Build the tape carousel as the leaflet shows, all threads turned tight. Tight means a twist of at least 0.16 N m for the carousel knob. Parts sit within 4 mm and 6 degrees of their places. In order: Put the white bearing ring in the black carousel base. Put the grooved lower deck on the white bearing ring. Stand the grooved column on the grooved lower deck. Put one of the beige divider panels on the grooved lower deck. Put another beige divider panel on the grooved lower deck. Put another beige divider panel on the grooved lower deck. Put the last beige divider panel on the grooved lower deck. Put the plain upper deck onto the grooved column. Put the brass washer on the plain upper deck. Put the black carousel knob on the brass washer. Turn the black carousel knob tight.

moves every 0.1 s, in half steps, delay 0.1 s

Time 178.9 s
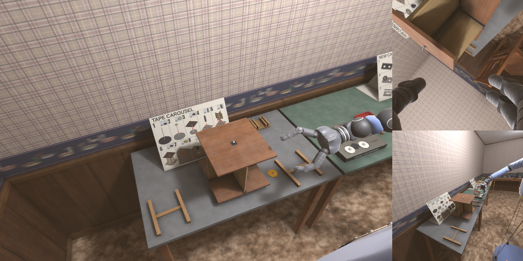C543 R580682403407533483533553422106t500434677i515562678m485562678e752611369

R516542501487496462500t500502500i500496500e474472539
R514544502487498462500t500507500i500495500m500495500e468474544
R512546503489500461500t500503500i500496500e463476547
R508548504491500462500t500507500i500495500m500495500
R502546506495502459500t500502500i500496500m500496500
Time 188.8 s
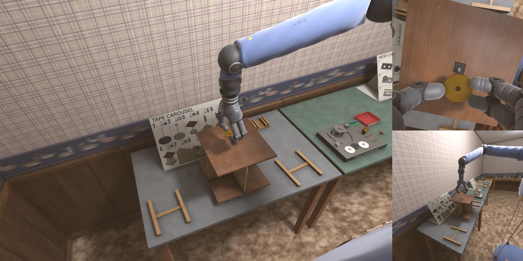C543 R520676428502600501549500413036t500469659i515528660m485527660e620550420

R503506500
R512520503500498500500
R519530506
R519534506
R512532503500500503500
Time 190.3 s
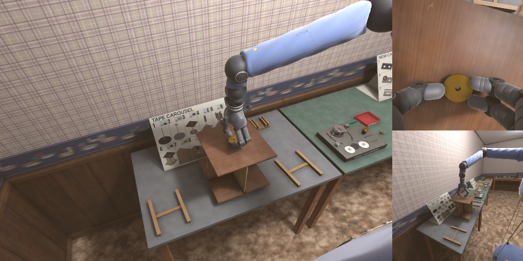C543 R524687429500600500550500413036t500469659i515528660m485527660e624558422

R498510497
R498510497
R499512498
R499512498
hold
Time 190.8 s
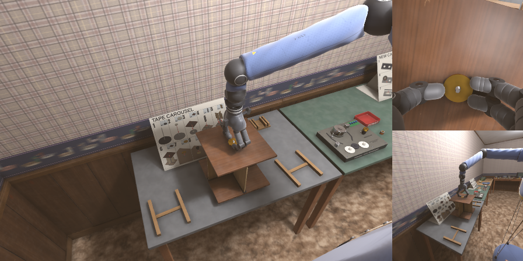C543 R524690429500600500550500413035t500469659i515527659m485526660e624560423

hold
Rt500502500i500498500m500499500
Rt500501500i500500501m500500501
Rt500498500i500501500m500502500
Rt500497500i500503500m500503500
R498498497t500495500i500504499m500505499
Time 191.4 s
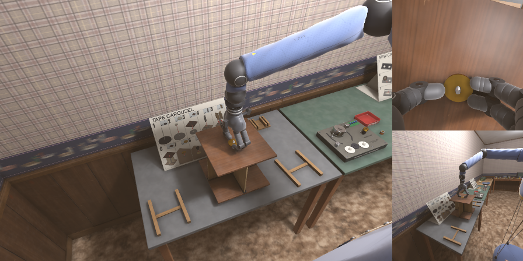C543 R524691430500600500550500413036t500469659i515528660m485527660e623561423

Ri500504500m500504500
Rt500498500i500503500m500504500
hold
R499492498t500498502i500504503m500504503e493492498
R499482498e495486496
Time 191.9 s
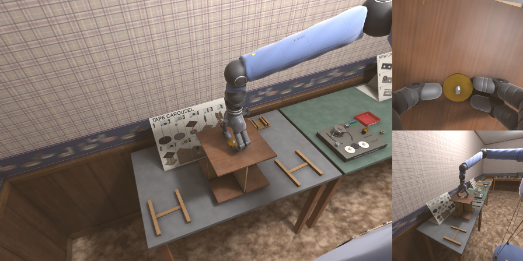C543 R524691429500600500550500413045t500464659i515532659m485532660e623561423

R499468498t500498503i500503503m500504503
R499458496m500502501
R499454496t500500501i500501501
R498454497
R499462498
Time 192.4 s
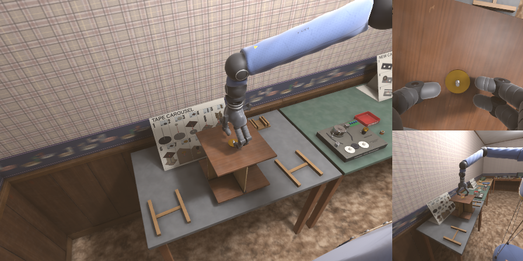C543 R524683429500600500550500413052t500462662i515536663m485536663e625555422

R499480498
hold
hold
R498498497
hold
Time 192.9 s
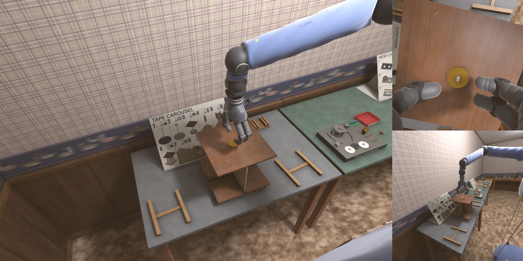C543 R524679430500600500550500413051t500463662i515536663m485536663e625552421

hold
R498498497
hold
R498498497
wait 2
R506480511500498500500
R516462525502496499500
R534456549504488502500
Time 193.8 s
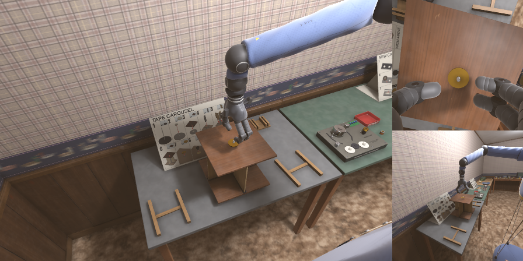C543 R525676431500600500551500414051t500463662i515536663m485536663e626552421

R547462567508480504500
R554478577515476507500
R553494578522474509500e569486499
R550508570527474510500e572494499
R544516562528476511500e570506500
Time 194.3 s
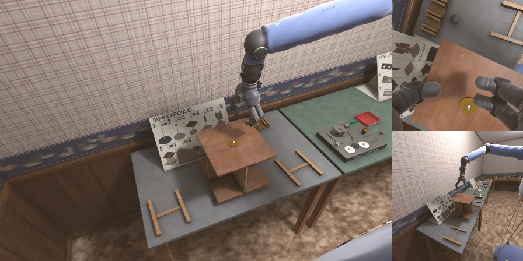C543 R538671450494599512566513426051t500463662i515536663m485536663e640545420

R544526562526474508500
R547534570522470503500
R550548575516468498500
R549556573510468493500
R544564570504466489500
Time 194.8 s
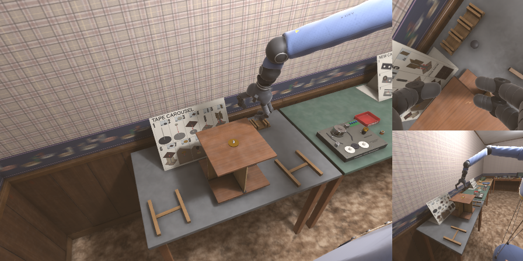C543 R550681470485595527582527450051t500462662i515536663m485536663e656548420

R540566565499466488500
R533566555490470487500e468536511
R527562547483474483500
R521562542480476483500e432558516
R520570537480476483500e441596518
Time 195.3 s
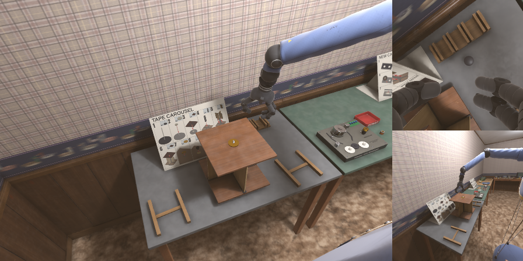C543 R560698485491599514596513474051t500463662i515536663m485536663e650557423

R523586535481474484500e437614516
R520596530484474489500e438616511
R515600521492480493500e450606507
R511596514499488496500e460594500
R505580506
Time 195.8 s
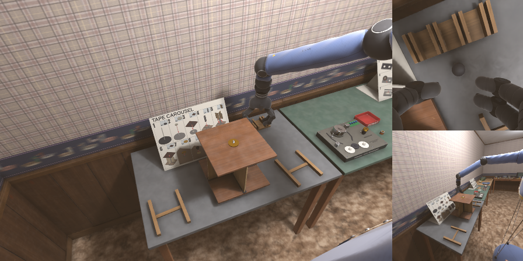C543 R565723494500600499600500494051t500463662i515536663m485536663e637582426

R501554502
R500526497
R499508496
hold
R497496500500500500500
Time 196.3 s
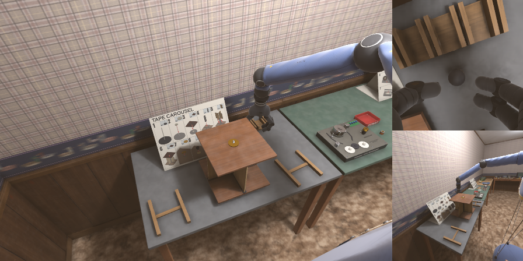C543 R566734494500600500600500495051t500463662i515536663m485536663e633592426

hold
R498498497
R499500496
R499518496
R499538496t500500499i500500499
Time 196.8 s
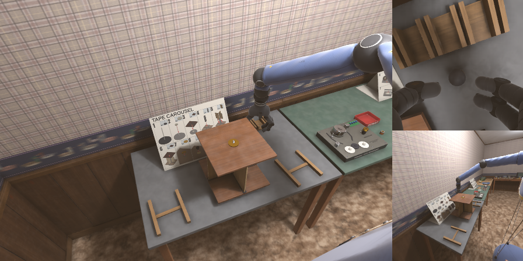C543 R566734494500600500600500495051t500462662i515536663m485536663e633592426

R498550494
R498548494t500501498i500501500
R498538497t500503498i500499500m500498499e487550492
R499532496t500502498i500498498m500498497e491550492
R500528497t500502500i500497499m500497499e488544491
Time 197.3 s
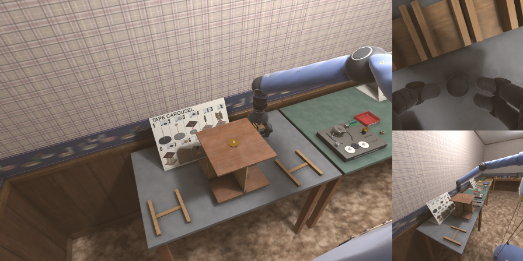C543 R565747494500600500600500495049t500464660i515536663m485536662e630602425

R499526496t500505499i500494498m500495499
R499516498t500500499i500499498m500500499
Rt500501500i500499499m500499499
Rt500498500i500501499m500501499
R499496496t500506500i500496500m500495500
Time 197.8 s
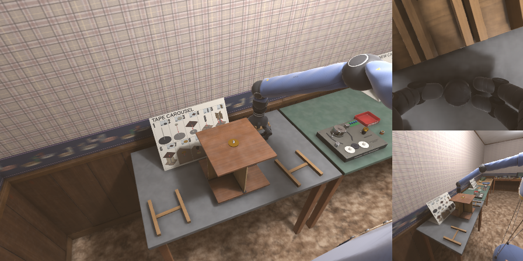C543 R565752494500600500600500495044t500466659i515533660m485533660e629608424

Ri500495500
Rm500495500
Rt500503500i500495500m500495500
Rt500502500i500495500m500495500
Rt500497500i500500501m500499500
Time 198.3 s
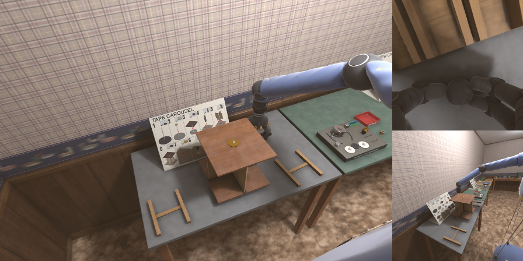C543 R565751494500600500600500495032t500472659i515527660m485527660e629607424

Rt500502498i500498499m500497498
Rt500507496i500494497m500494497
Rt500512495i500491496m500492496
R500488497t500510496
R500478497t500511496i500491497m500490497
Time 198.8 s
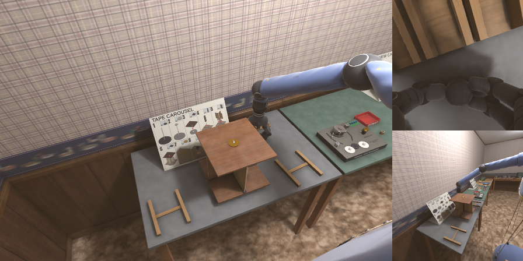C543 R565751494500600500600500495029t500473657i515525659m485525659e629608424

R499470498i500490497
R499468498
R499454498
R499442498
R499438498
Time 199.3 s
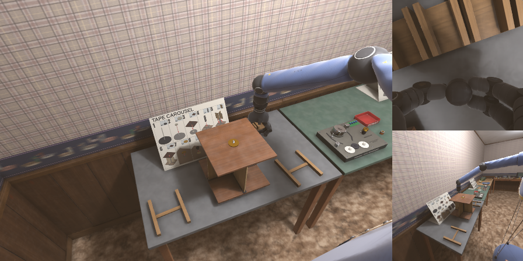C543 R565743494500600500600500495029t500473658i515525660m485524660e632602425

R498444497
R499466496
hold
hold
hold
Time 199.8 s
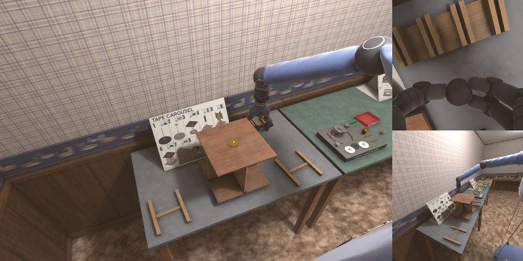C543 R565734494500600500600500495029t500473658i515525660m485524660e635595426

hold
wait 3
R500496500
hold
hold
R499498496
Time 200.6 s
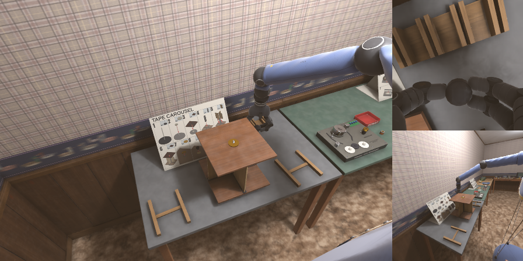C543 R566734494500600500600500495029t500473658i515525660m485524660e635595426

R502486493
R509466488
R515440484501496502500
R520420473505488504500
R519406466509484506500
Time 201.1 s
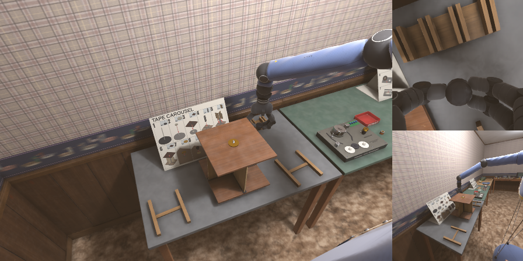C543 R568726492499600501600501497029t500473658i515525660m485524660e640590426

R515402457516482508500
R510408453522480509500
R506416451526480511500
R498422450527480513500
R495424446526480511500
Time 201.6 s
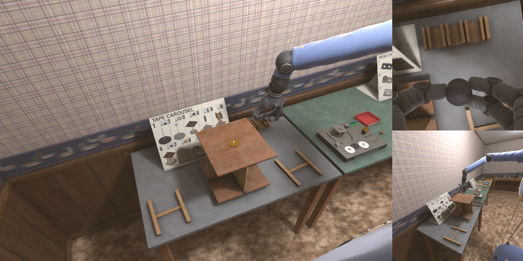C543 R572703481490598519599507515029t500473658i515525660m485524660e666571423

R489424441519480506500
R480422435513478500500e525446484
R472422431506476495500i500490495
R466426428504476492500
R461432427498478491500
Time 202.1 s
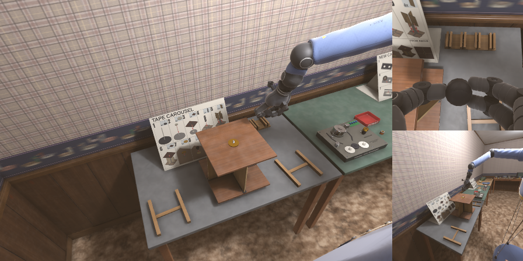C543 R567682465482594530593506536029t500473658i515525660m485524660e678556418

R456440428490478487500
R453448433484478485500
R448456436479480481500
R444462437473482480500
R433468433471480481500e398474506
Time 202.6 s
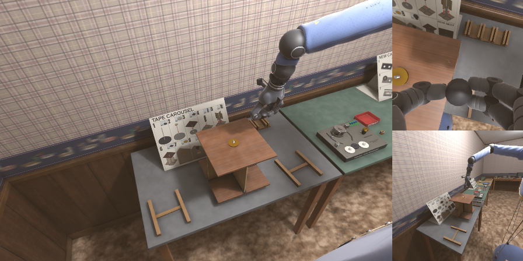C543 R556669447489598517585500553028t500473658i515525660m485524660e666543417

R424478434475480483500e392480505
R415488436483482487500e391492504
R410504442490484493500e399508505
R412520455493490498500e408524506
R423530470
